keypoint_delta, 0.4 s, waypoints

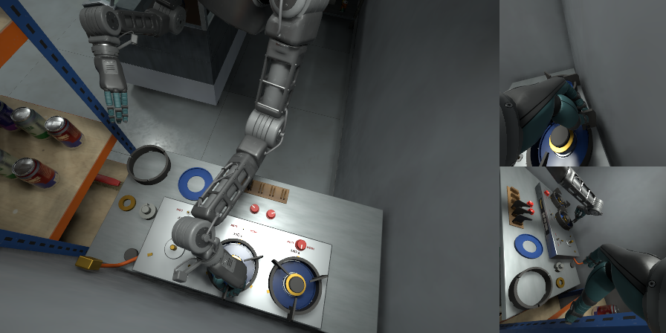R -371 623 474, -28 91 -30, 44 -15 -88, 96, tips 15 -12 123, 21 106 124, 4 106 125, -13 107 122. L -32 736 -31, -15 90 -40, -97 -5 25, 0, tips 14 -41 123, 22 -55 125, 6 -55 125, -11 -43 56. Base. Camera 917, 4 91 41, 100 -4 0

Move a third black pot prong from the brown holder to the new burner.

R500500500 L485503502524502494524498495t506464479i497519491m499518489r500500500 B500500500
